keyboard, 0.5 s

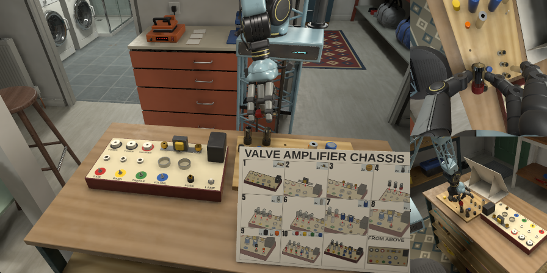R 200 544 857, 17 93 -31, -46 -21 -86, 23, tips 0 -24 176, 30 97 176, 0 22 178, -30 94 176. Base. Camera 708, -3 61 79, 100 5 0

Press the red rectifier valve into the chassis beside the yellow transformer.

> a46 f2 w2 k3 e8 l7 x15
